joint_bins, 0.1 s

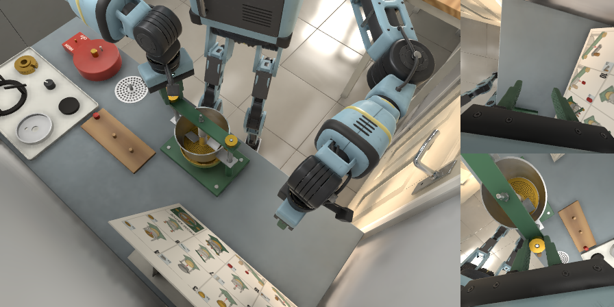R joints 109 22 -99 102 -84 82 30, 424 -53 218, 0 0 -100, 76 -65 0, 27. L joints 91 35 -81 62 80 -89 95, 593 307 154, 0 1 -100, 93 -36 0, 60. Torso joints 501. Base. Camera 832 217 884, -42 -11 -90, -32 95 3

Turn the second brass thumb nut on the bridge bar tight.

130 128 126 128 129 125 167 0 128 128 128 128 128 128 128 138 128 128 128 128
